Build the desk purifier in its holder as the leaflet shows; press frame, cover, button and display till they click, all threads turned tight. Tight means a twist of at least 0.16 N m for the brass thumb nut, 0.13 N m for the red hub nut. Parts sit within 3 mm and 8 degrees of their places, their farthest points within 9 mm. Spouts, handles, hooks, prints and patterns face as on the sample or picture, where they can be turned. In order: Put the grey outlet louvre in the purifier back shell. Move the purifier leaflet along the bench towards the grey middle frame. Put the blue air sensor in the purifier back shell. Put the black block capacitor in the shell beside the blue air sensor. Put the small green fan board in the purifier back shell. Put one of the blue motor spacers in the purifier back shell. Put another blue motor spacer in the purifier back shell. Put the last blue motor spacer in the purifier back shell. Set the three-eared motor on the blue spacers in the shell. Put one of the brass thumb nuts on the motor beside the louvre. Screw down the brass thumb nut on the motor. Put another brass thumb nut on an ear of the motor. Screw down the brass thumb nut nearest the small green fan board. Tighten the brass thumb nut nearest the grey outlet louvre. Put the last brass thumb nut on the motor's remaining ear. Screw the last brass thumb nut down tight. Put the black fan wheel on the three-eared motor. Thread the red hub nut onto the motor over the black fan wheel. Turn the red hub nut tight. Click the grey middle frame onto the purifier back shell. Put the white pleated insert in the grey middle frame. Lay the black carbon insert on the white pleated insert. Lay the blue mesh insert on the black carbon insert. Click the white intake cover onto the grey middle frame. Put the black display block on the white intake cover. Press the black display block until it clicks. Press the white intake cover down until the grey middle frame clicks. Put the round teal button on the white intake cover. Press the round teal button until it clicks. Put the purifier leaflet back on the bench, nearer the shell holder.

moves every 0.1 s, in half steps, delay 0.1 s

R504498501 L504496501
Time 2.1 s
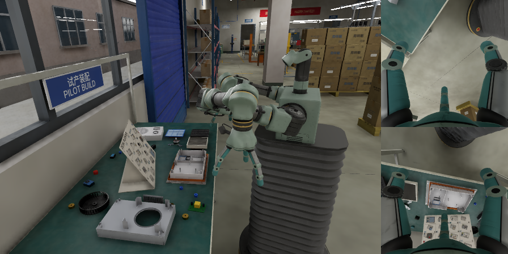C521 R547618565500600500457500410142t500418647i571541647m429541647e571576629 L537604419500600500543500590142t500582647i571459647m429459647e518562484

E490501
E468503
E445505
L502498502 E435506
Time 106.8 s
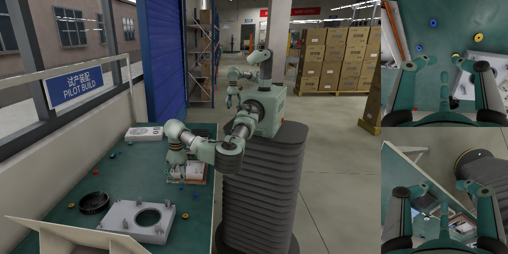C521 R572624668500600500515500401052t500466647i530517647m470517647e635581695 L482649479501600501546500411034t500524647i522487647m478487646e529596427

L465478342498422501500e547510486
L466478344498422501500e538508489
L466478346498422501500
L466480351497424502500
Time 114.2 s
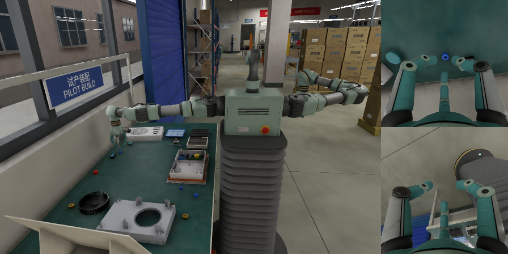C521 R671624613500600500415500448052t500466647i530517647m470517647e720581565 L377667605500600500522500403034t500524647i522487647m478487646e433598563

L501534494
L501538496
L501538496
L502534498
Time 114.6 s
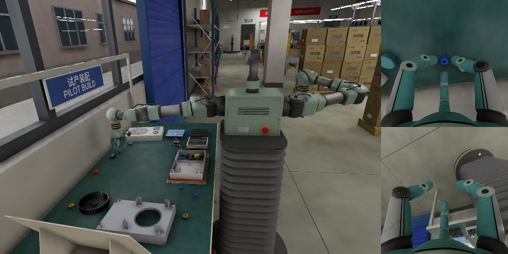C521 R671624613500600500415500448052t500466647i530517647m470517647e720581565 L377673604500600500522500403034t500524647i522487647m478487646e433600563

L502522498
hold
hold
Lt500496500i496502500m503502500
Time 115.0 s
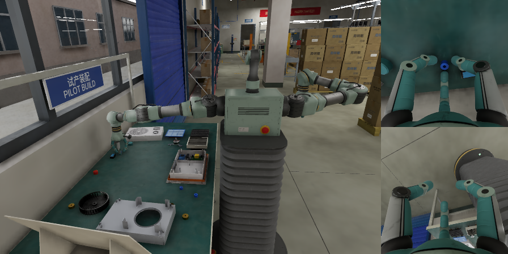C521 R671624613500600500415500448052t500466647i530517647m470517647e720581565 L377677604500600500522500403034t500524647i522487647m478487646e433601565

Lt500495500i496503500m504502500
Lt500495500i496503500m504502500
Lt500495500i496503500m504502500
Lt500495500i495503500m504503500
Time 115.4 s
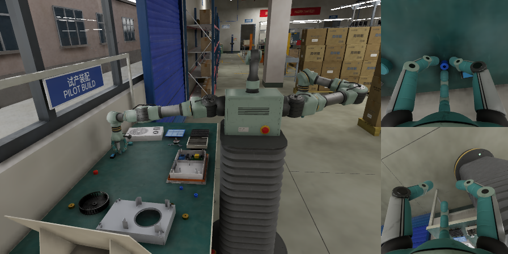C521 R671624613500600500415500448052t500466647i530517647m470517647e720581565 L377677604500600500522500403025t500519647i518490647m482489647e433601565

Lt500495500m504503500
Lt500495500i495503500m504503500
Lt500495500i495503500m504502500
Lt500499500i499500500m501500500
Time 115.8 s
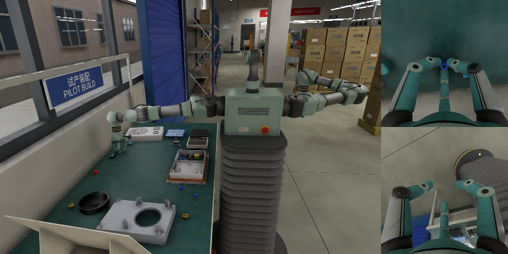C521 R671624613500600500415500448052t500466647i530517647m470517647e720581565 L377677604500600500522500403014t500514647i513492647m485492647e433601565

Lt500496498i495503497m505503497
Lt500493496i491505494m510506494
Lt500491495i489507493m512507493
hold
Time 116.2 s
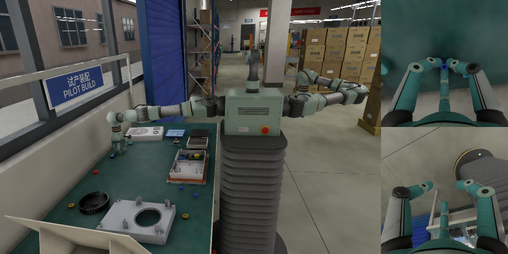C521 R671624613500600500415500448052t500466647i530517647m470517647e720581565 L377677604500600500522500403012t500513647i512493647m486492647e433601565

hold
Li490505495
hold
L502496500
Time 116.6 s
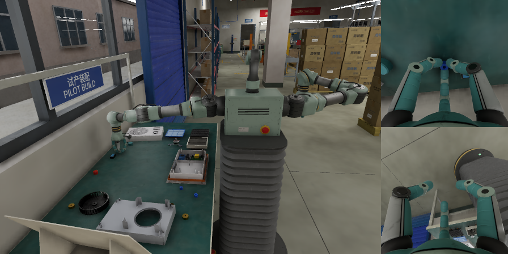C521 R671624613500600500415500448052t500466647i530517647m470517647e720581565 L377677604500600500522500403011t500512646i512493646m486493646e433601565

hold
hold
hold
hold
L508478499500502500500
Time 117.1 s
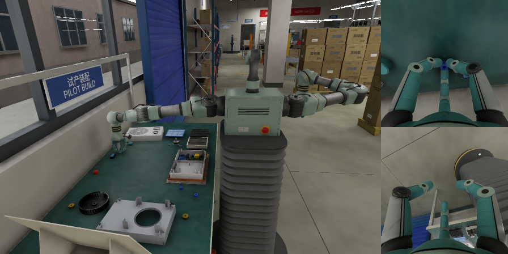C521 R671624613500600500415500448052t500466647i530517647m470517647e720581565 L377677604500600500522500403011t500512646i512493646m486493646e433601565

L520462499500504500500
L551452503500516500500
L582454508500528500500e503504417
L617458513500542500500e508508406
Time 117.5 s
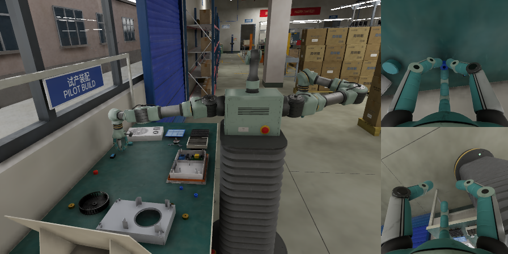C521 R671624613500600500415500448052t500466647i530517647m470517647e720581565 L381672605500600500518500402011t500512646i512493646m486493646e433600561

L640462518502550500500
L656464520502556500500
L662466521500558500500
L664468521500558500500e506496467
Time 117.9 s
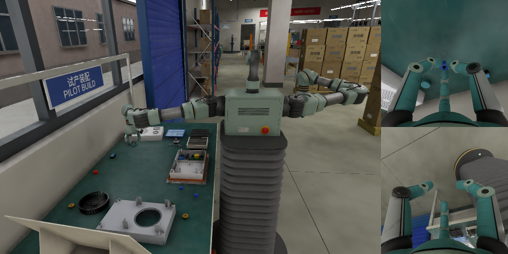C521 R671624613500600500415500448052t500466647i530517647m470517647e720581565 L403666608499600500490500400011t500512646i512493646m486493646e434601546

L666468521500558498500
L666468523500558498500
L666470521500558498500
L666470521500558498500e494494531
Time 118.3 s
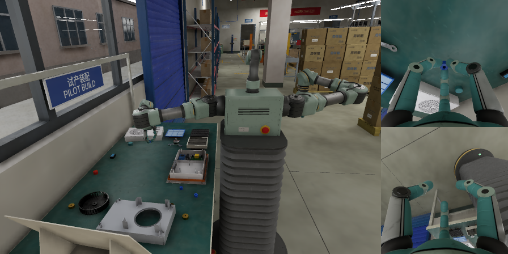C521 R672624613500600500415500448052t500466647i530517647m470517647e720581565 L426662611499600500463500407011t500512646i512493646m486493646e435599541

L666470521500558498500
L664468523500556498500
L664470521500556498500
L662472521500556498500
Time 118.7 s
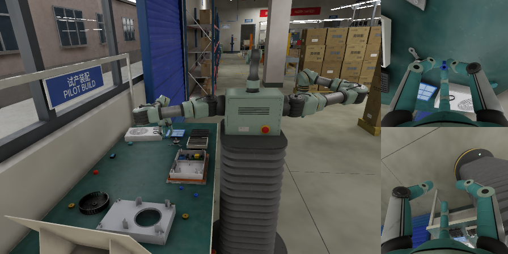C521 R672624613500600500415500448052t500466647i530517647m470517647e720581565 L456657616499600501432500426011t500512646i512493646m486493646e433598548

L662474523500558498500
L661480531500558498500
L661488542500558498500
L658494548498556498500
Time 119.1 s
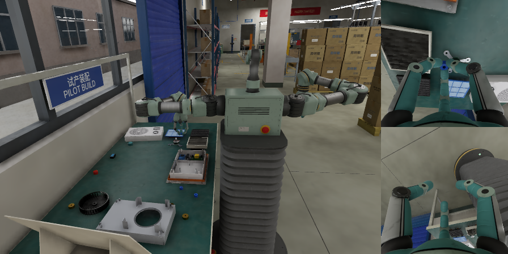C521 R672624613500600500415500448052t500466647i530517647m470517647e720581565 L483653621499600501412500452011t500512646i512493646m486493646e433593567

L658496550498556498500
L656498552500556498500e586462699
L658498550500556498500e607466690
L656498552502556498500e621470674
